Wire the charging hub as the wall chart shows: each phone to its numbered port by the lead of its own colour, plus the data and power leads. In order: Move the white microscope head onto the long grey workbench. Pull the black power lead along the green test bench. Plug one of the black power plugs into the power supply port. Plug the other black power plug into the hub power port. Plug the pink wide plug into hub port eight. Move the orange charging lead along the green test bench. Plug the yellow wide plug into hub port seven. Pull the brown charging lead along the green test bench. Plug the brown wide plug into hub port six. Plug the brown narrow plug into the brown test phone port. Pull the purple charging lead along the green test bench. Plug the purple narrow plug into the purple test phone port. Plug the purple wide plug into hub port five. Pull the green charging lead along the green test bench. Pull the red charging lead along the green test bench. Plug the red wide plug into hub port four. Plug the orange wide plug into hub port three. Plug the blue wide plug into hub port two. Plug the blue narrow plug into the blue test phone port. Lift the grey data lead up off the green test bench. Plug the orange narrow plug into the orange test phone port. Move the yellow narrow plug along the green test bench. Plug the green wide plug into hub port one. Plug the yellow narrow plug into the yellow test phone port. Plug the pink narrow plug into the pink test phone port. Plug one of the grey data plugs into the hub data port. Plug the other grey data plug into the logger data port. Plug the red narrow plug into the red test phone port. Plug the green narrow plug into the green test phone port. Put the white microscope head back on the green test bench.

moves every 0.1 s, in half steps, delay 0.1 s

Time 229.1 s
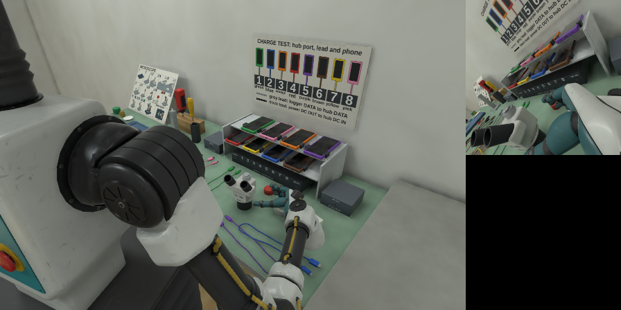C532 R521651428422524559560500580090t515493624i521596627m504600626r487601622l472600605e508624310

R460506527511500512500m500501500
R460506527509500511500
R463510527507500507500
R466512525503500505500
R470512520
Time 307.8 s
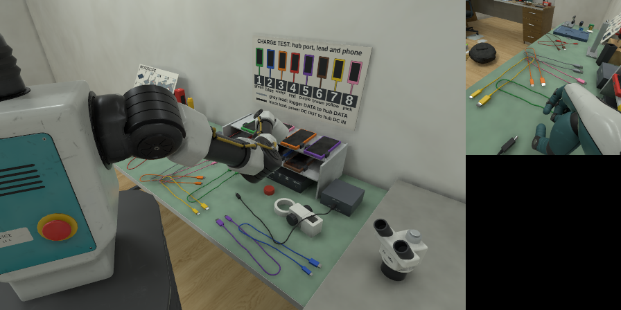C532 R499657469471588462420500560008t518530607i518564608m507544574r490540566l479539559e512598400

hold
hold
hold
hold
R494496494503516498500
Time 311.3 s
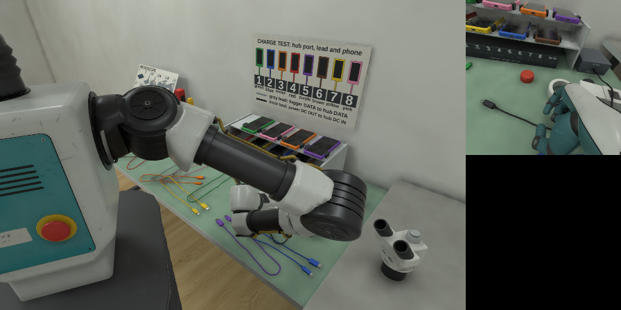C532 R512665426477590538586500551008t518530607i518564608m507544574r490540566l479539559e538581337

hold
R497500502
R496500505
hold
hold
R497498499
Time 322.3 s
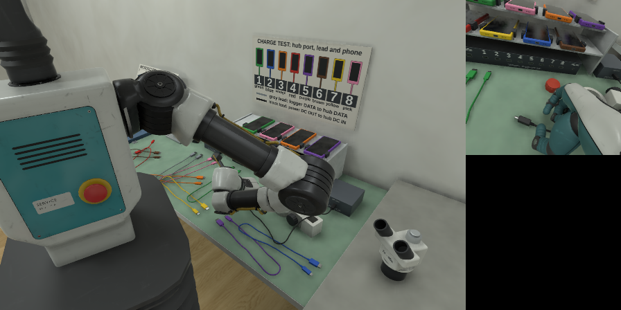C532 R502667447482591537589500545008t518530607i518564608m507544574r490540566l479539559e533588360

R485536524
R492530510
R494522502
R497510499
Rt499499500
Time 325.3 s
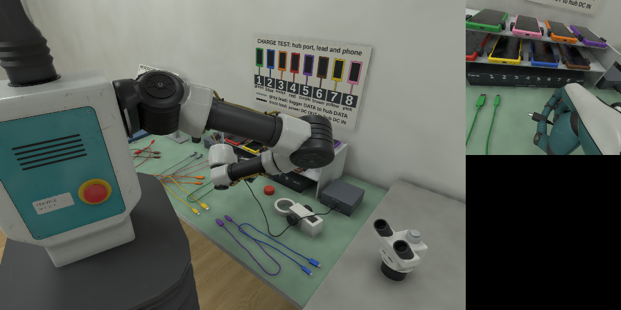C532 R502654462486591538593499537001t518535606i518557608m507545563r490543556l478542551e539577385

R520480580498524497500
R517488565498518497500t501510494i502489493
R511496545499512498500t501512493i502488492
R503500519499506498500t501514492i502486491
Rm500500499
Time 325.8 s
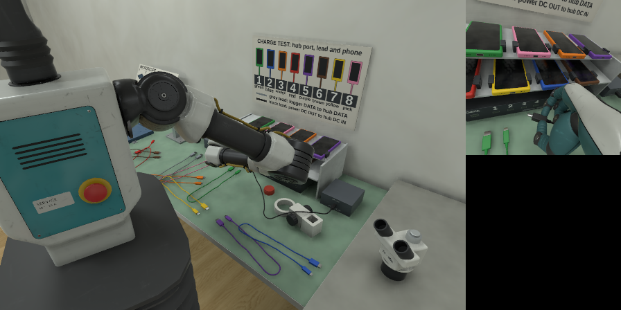C532 R508652480494592538598498520001t518535606i519557608m507545563r490543556l478542551e530593390

Rt501509495i501491494m500501499
Rt501507496i501492495
hold
hold
B503503496
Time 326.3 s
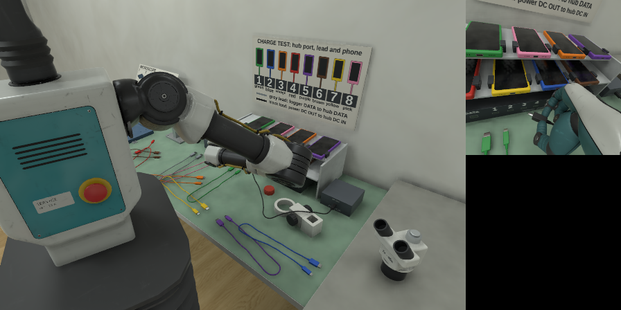C532 R508652480494592538598498520001t518535606i518557608m507546562r490543556l478542551e529595390

B509508489
R494496502 B517513480
B524519472
B530525464
B536529457
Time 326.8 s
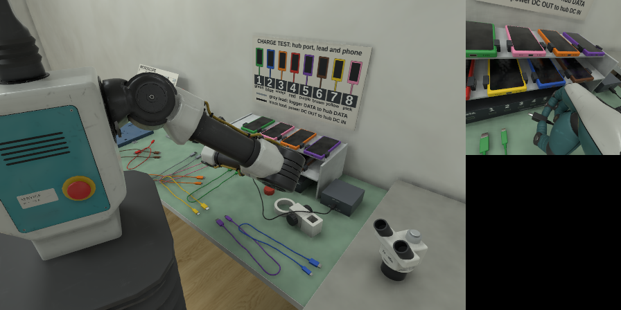C532 R507652478497592539599498513001t518535606i518557608m507546562r490543556l478542551e523596388

B542533451
B546536446
B550538441
B553540437
B555542436
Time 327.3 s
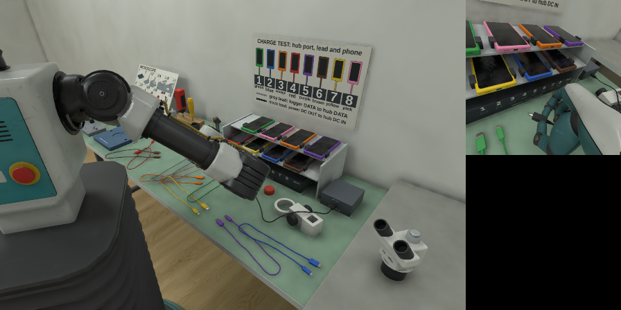C532 R503651473505592538600498493001t518535606i518557608m507546562r490543556l478542551e502595382

B556543434
B555542435
B553540438
B551539440
B548537443
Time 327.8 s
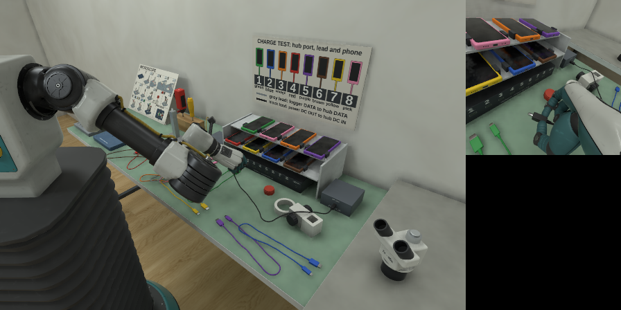C532 R497651469514592536595498469001t518535606i518557608m507546562r490543556l478542551e474595380

B543533449
B539530454
B532526461
B525521469
B519515478
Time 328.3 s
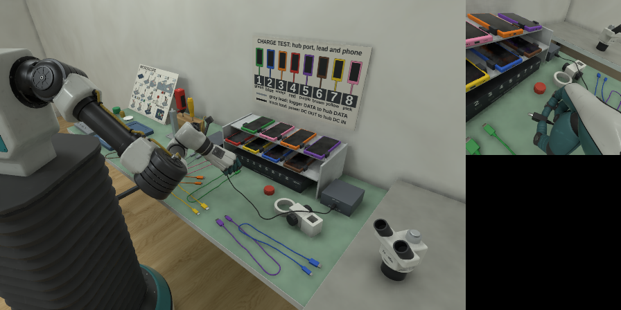C532 R492652467520592533588498453001t518535606i518557608m507546562r490543556l478542551e453595383

B512509486
B504504494
hold
hold
hold
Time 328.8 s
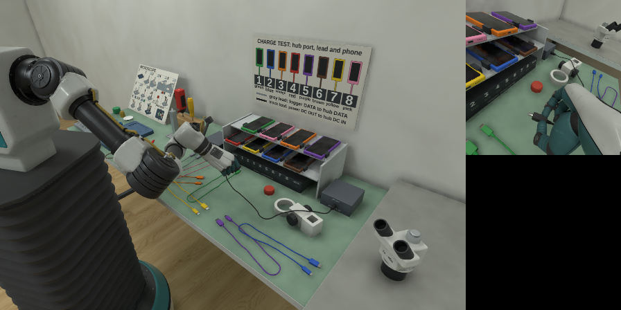C532 R491652466521592532587498450001t518535606i518557608m507546562r490543556l478542551e448595385

hold
hold
hold
hold
hold
R529494497497506502500
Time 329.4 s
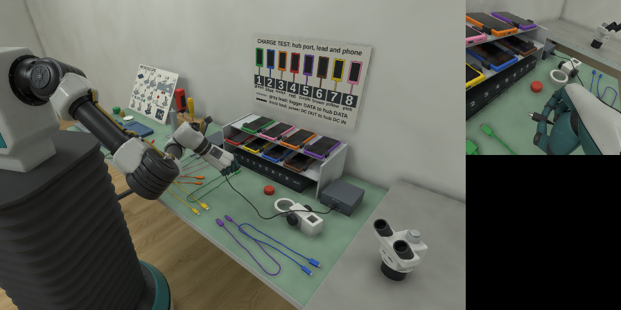C532 R491652466521592532587498450001t518535606i518557608m507546562r490543556l478542551e448595385

R562492492491514504500
R587492486491518504500t500508496i502491494
R601498478492518506500
R605502473493518504500
R604510469496516501500t501510495i502489493
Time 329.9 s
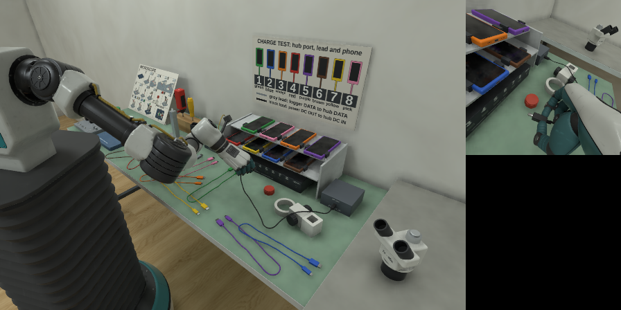C532 R509651463521595524580497441001t518535606i519556608m507546562r490543556l478542551e456586391

R601522464501512497500t501512494i503488492
R597532462503510493500t501514493i503486491
R593544462506508491500t502516492i504485490
R583554466509504489500t502518490i504483488
R562556478508500490500
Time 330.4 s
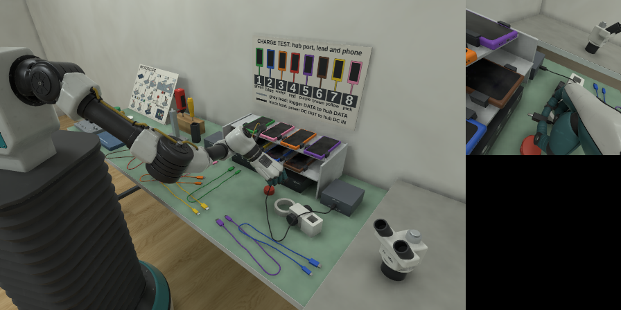C532 R537659453525594523573497432001t518535606i518557608m507546562r490543556l478542551e454595399

R539552491504500492500
R516532499503500493500
R499510503
Rt501515491i503485489
Rt501511494i503488492
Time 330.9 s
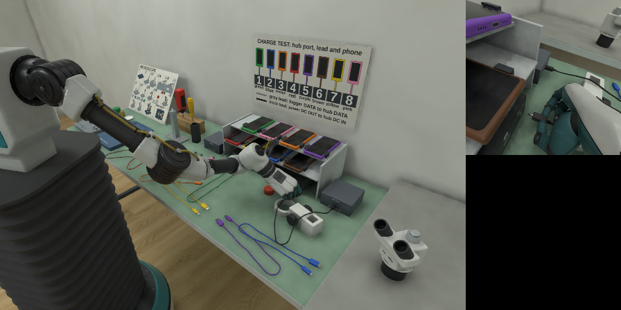C532 R548669451530591527573496431001t518535606i518557608m507546562r490543556l478542551e450603410

Rt500507497i501492495l500500499
hold
R496496501
R494496499l500500501
hold
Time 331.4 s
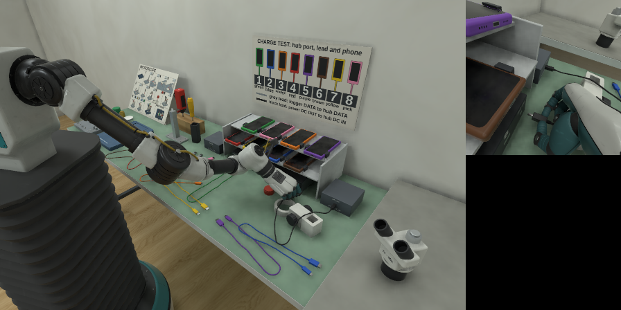C532 R547670451531591527573496431001t518535606i518557608m507546562r490544555l478542550e450604410

hold
hold
R501494504497498499500
R504494509496498498500
R503496512
R504496509
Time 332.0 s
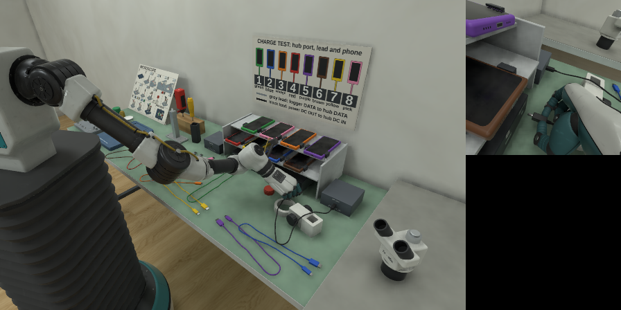C532 R548669451531591526573495432001t518535606i518557608m507546562r490544556l478542551e450604411

R506496508
R504496507
R503496505500504500500
R503494508500508500500
R503494508500514500500t501508496i502491494l501500500
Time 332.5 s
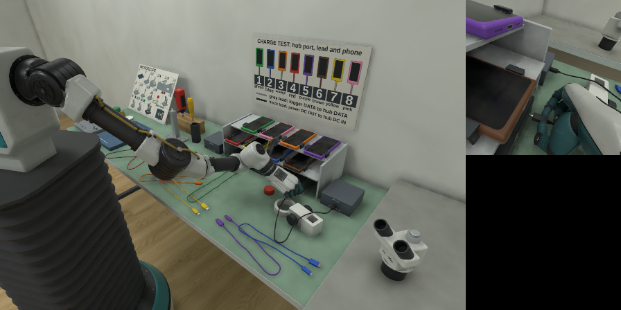C532 R550670453531592525572494431001t518535606i518557608m507546562r490544556l478542551e450605417

R502492511502516499500t502510495i503489493
R503492512t503512494i503488492
R506494513499504498500t504514493i500486491
R504494514t505515492i499485490
R505494511500500500500t505518490i503484488
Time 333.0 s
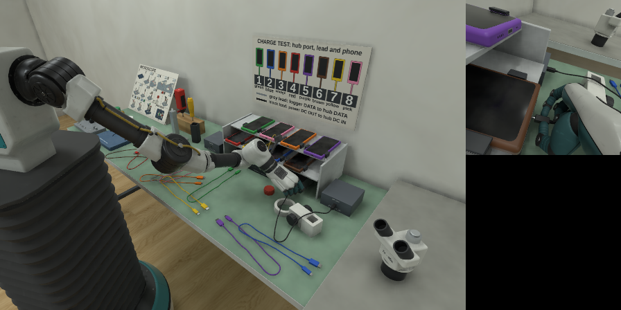C532 R551669455534591522566494425001t515535606i519556607m507546562r490544556l478542551e449605425

Rt505518490
hold
hold
hold
R499494503t505513493i502487492
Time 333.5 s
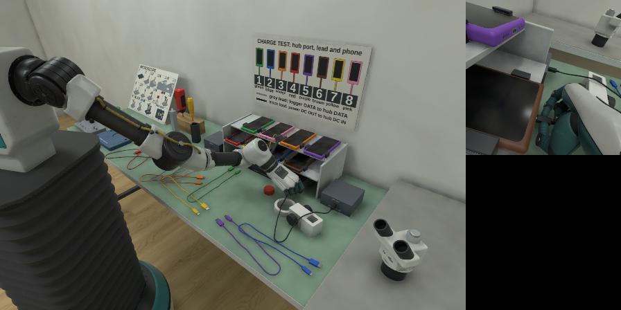C532 R551669456534592522565494425001t515535606i519556608m507546562r490544556l478542551e449605427

R497496499500500500500t502505498i501495498
R496496498t500499500i500501500
Rt500496501i500503500
Rt500496500i500504500
hold
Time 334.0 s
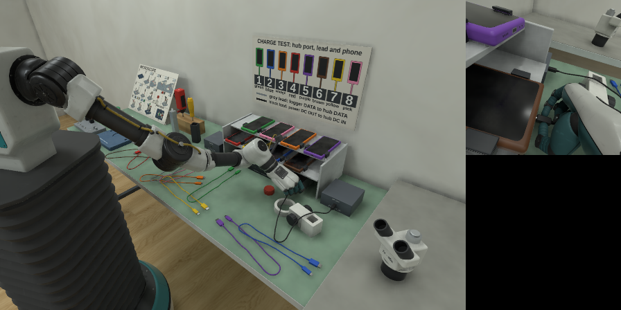C532 R551670456534592522565494425005t515532606i519558608m507546562r490544556l478542551e449605426

Rt501500500i499503500m500499504r500498504l500499503
Rm500499506r500499504
Rt502501500m500500506r500499503l501498506
Rm499500506r500497504l500499503
R496494498m499499505r500498504l500500503
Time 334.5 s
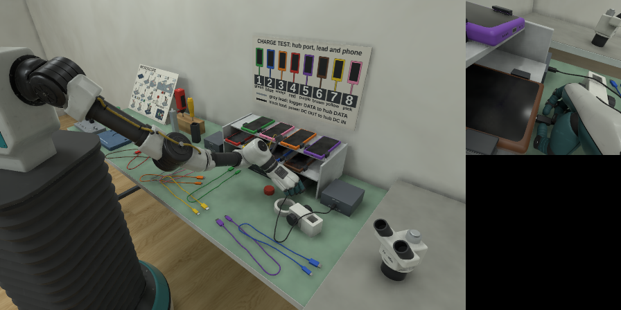C532 R551670455533592522565494425007t517532606i518562608m507545569r490542560l478540556e449605426

R498492497m500499504r500498504l500500502
Rm500499503r500500502
Rr500500502
Rl501500501
hold
R494496494501498502500r500501501
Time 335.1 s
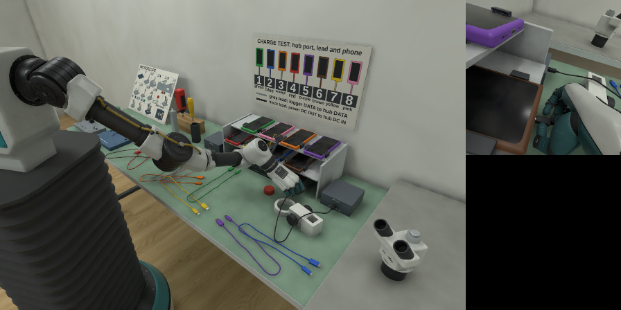C532 R551669455534592522565494425006t517532606i518562608m506543574r490540565l479540559e450605426

R488496486504496502500l500499501
R483494482507494503500
R482496481508492504500
R486496486505494504500
hold
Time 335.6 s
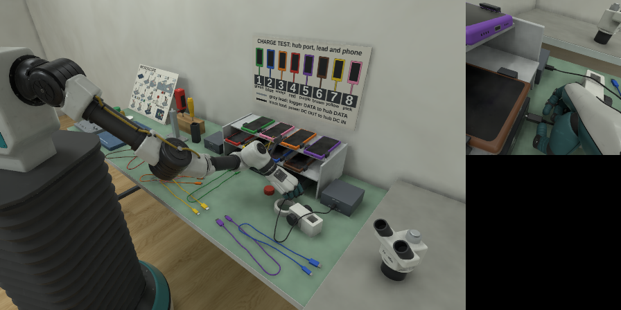C532 R549669452530591528569499428006t517532606i518562608m506543574r490540566l478539560e450604415

hold
hold
Rt500505500i500495500
hold
Ri500495500
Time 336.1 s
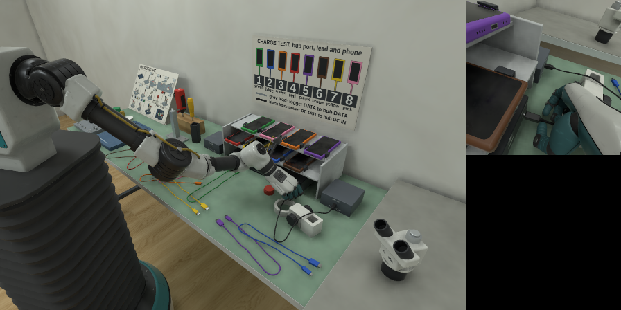C532 R548669452529591528569500428002t517534606i518560608m506543574r490540566l478539560e451603413

Rt500497500i500495500
Rt500497500i500495500
Ri501495500
Rt500502499i500498499
Rt501509496i501493495m500500498r500500498l501500498
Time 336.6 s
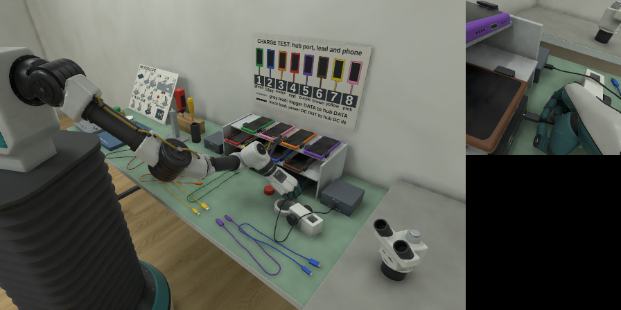C532 R548669452529591528569500428000t517533606i519553608m506543574r490540566l478539560e451603413

Rt502516492i503488491m500500497r500500497l501500497
Rt503519489i504484489m500500497r500500497
R497494499m500500497r500500497l501500497
R497492502t503519488m500500497r500500497
R498490504t503520488i504484489m500500497r500500497l500500498
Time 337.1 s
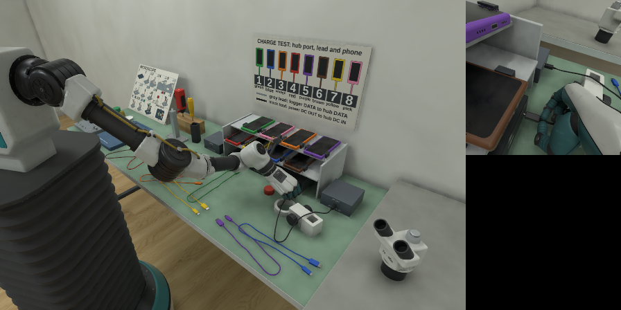C532 R548669452529591528569500428000t517535607i519551607m506543570r490540562l479539556e451603413

R499492506m500500497r500500497l500500498
R502492506t503521487m500500497l500501498
R504492509i504483488m500500497r500501497l500501498
R505492511
R506492513t504521486m500501498l500501499
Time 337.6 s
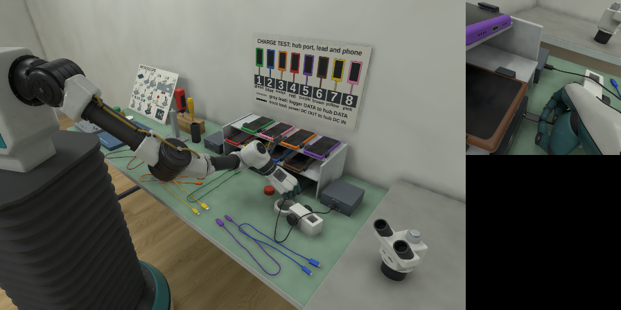C532 R548669452529592527569500428000t516535608i519551607m506543565r490541558l479540553e451603413

R508492516m500501498r499501499l500501499
R507492517
R505492518
Ri504483488m500501499r500501499l500501499
hold
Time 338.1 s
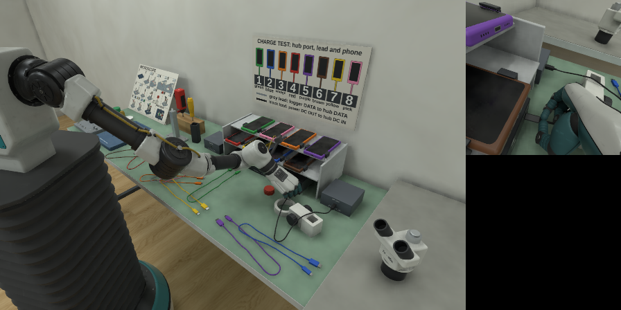C532 R549669452529592527569500427000t516537607i519551607m506544563r490542557l478541551e451604416

hold
R500492507t503518489i503485489m500500501r500501501l500500501
R497494499500500500500t502509495i501495495m500499505r500500503l501498502
R496494498t501499499i499506500m500499509r500498508l501497504
Rt501495500i499511500m500499509r500498505l501498507
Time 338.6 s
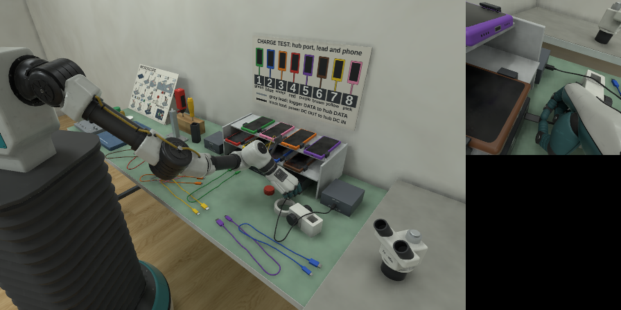C532 R549669452529592527569500427000t516537606i519552607m506544566r490542558l478541552e451604415

R496490498t501494500i498511501
R495484496t501494501i499507501m500500503r500500502l500500504
R488462496t501491501i499506500m500500502
R476444499t500495500r500500502
R449440517500502500500r500500502
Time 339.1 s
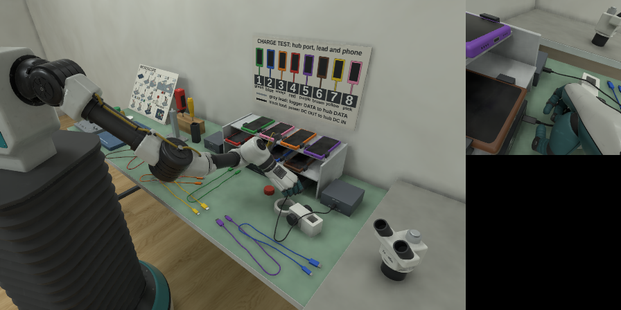C532 R547664452529592527569500427012t518527607i517565608m507544574r490541564l478539559e452601410

R425448538t500501499
R412466556500504500500t500501500
R411482564500504500500
R411492569500504500500
R411494569502504499500
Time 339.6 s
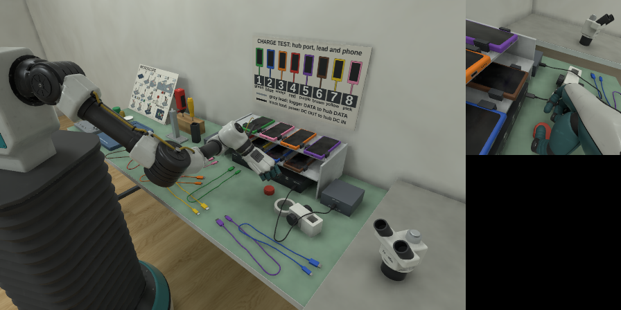C532 R527655464531591526567499425013t518527606i517567607m506544574r490541566l478539559e452599402

R410496567502504499500
R412496566502504499500
R410496567502504499500
R412498566500504500500
R412498566500504500500
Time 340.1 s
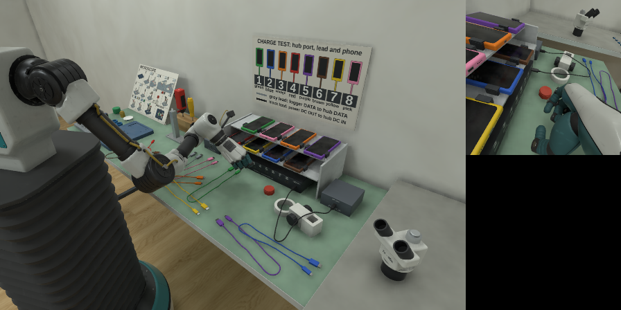C532 R503654482533591526563499423013t518527607i517567607m506544574r490541566l478539559e436617416

R413500565502504499500
R413500565502504499500
R413500565502506499500
R411502564
R411506564502504499500
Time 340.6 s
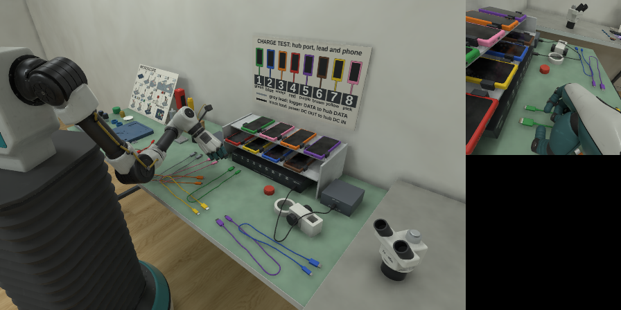C532 R480655499535590525560500420013t518527607i517567607m506544574r490541566l478539559e415626436

R414516562502504499500
R419524559502504499500
R442536543
R464542526
R484528508
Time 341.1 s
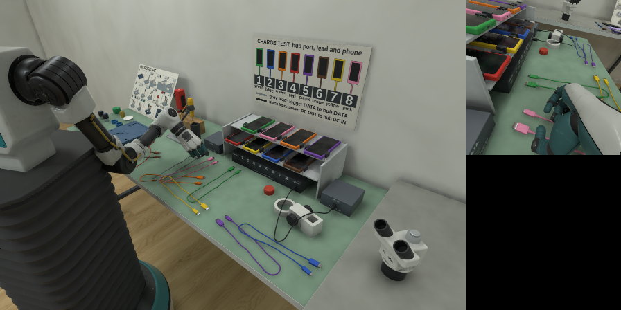C532 R461662514536590525557499418013t518527607i517567607m506544574r490541566l478539559e396626450

R496508501
hold
hold
R497496499500502500500
hold
R504500502500500500500
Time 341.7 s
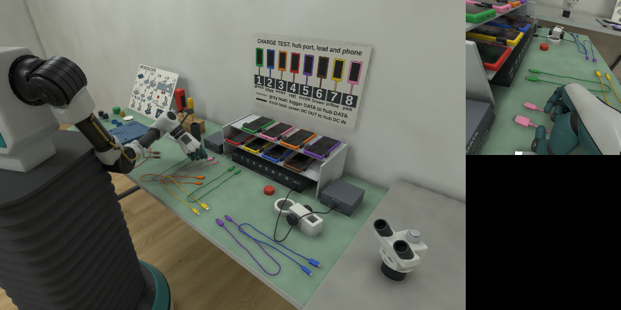C532 R460665515536590525557500418013t518527607i517567607m506544574r490541566l478539559e395625451

R517508511
R526516517
R527522518500498500500
R520526516
R510528508
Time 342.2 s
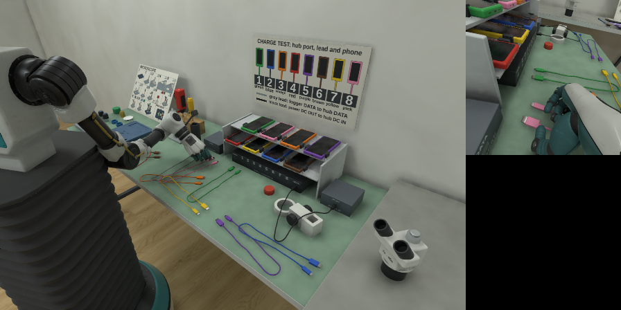C532 R465669518536590525557500418013t518527607i517567607m506544574r490541566l478539559e399623455

R499518503
R492506506
R489498509
R489498512
R491500508
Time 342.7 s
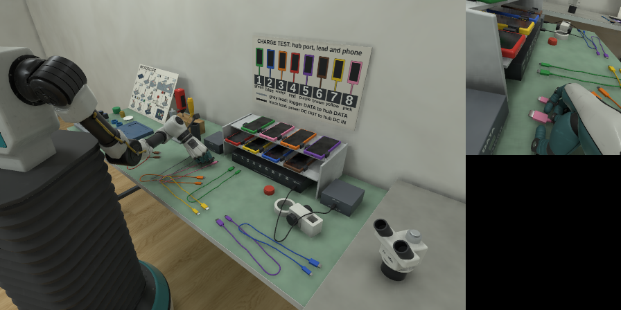C532 R465673520536590525558500418013t518527607i517567607m506544574r490541566l478539559e399622458

R497502502
R499502498
R499502498
hold
hold
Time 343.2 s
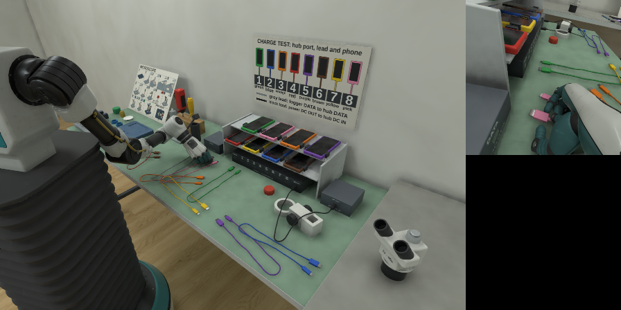C532 R464674522536590525558500418013t518528606i517567607m506544574r490541566l478539559e399621459

Rt500504500i501495500
hold
hold
R498500497t499502500i500496500
Ri500496501
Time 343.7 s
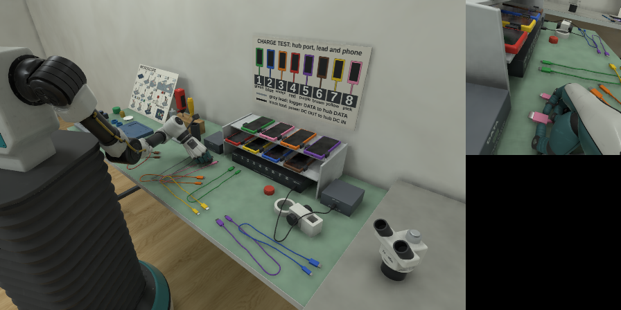C532 R464674522536590525558500418007t518531606i518562607m506544574r490541566l478539559e399621459

Rt499502500i500496500
Rt500502499i500498499m500500499
Rt501509496i502492495m500500497r500500498l500500498
Rt502515492i503486491r500500497l501500497
Rt501516492i503485491m500500497r500500497
R499498498t501518491i503483490m500500497r500500497l501501497
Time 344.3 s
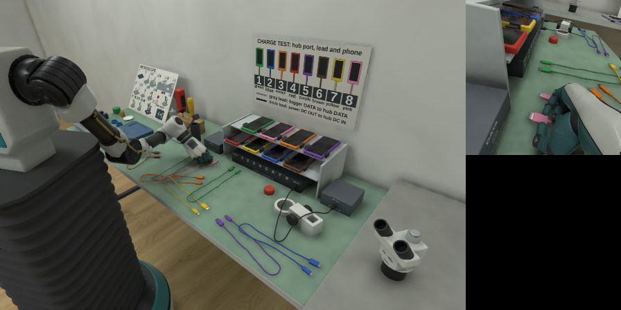C532 R464675522536590525558500418004t518533606i519560607m507544572r490541564l479539558e399621459

R499492498m500500497r500500497
R496482498m500500497r500500497l500500498
R495464496t501516491i503484491m500500497r500500497l500500498
R495450496t501512494i503488493m500500497l500501498
R495446496t500508496i501491495m500500497r500501497l500501498
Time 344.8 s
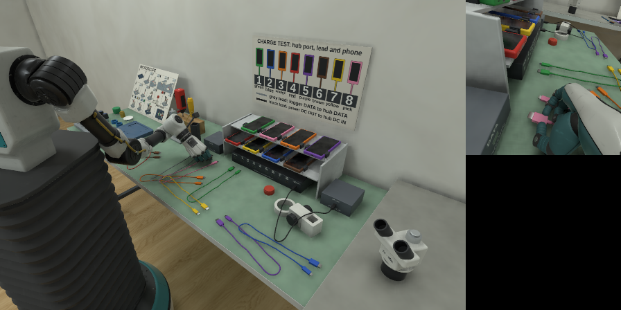C532 R464671521535590525558500418003t518533606i518560608m507544567r490540559l479540554e398622458

R495454496m500500497l500501498
R496472498m500501498
Rm500501498r499501499l500501499
hold
hold
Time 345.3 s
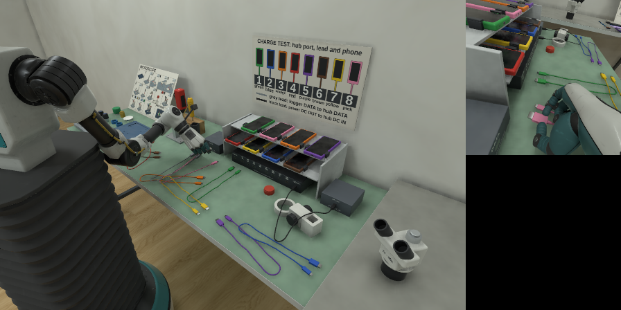C532 R464663521535590525558500418004t518533606i518559608m507545562r490542556l478542551e398622457

hold
hold
R500496500
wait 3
R510476486502500499500
R526458471502498499500
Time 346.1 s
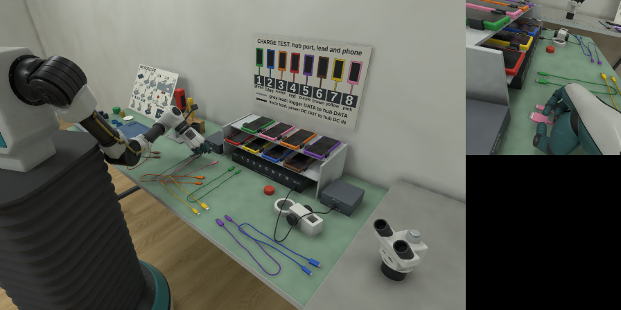C532 R464662521536590525558500418004t518533606i518559608m507545562r490542556l478542551e398622457

R546462446501496497500
R562476427502496496500
R567488417502494496500
R565492414502494499500
R561496411498494501500
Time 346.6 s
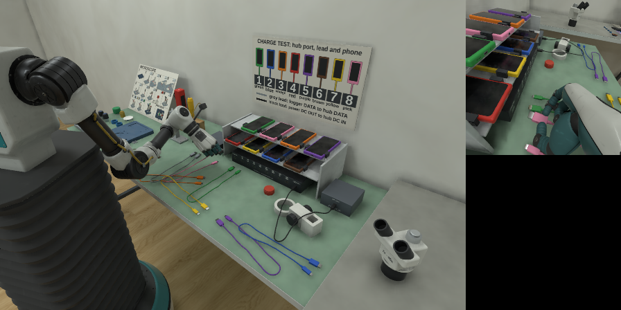C532 R479656504536589528561500421004t518533606i518559608m507545562r490542556l478542551e408626442

R561498411498494501500
R566498415497494502500
R572496424495494503500
R582492431495492503500
R587492440497492502500t501509496i502491495r500501500
